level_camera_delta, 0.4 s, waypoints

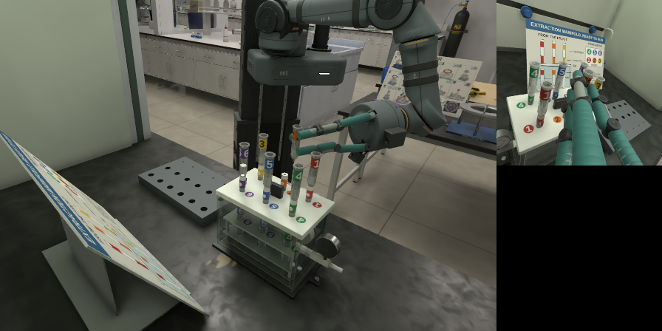R 112 228 523, -94 9 -34, -24 -86 44, 23. Camera 485, 2 48 88, 100 -5 0

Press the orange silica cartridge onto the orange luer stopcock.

R481513489499499501477
